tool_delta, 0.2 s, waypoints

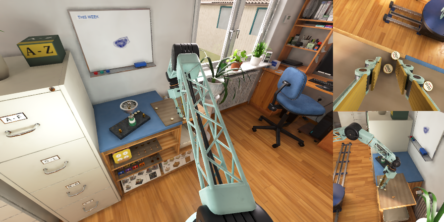R 143 776 956, 29 89 -35, -77 0 -64, 38. Base. Camera 817, 0 62 79, 100 0 0

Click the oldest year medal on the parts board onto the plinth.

R501500500500500500474 B500500500
